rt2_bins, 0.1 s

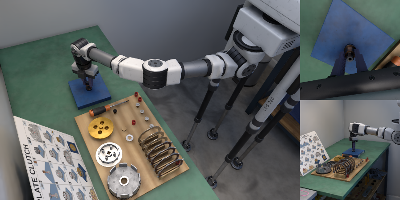R 767 -390 67, 0 0 -100, -67 74 0, 23. Base. Camera 932 410 933, -35 -52 -78, -87 49 7

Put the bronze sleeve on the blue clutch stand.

0 128 128 128 128 128 128 179 128 128 128
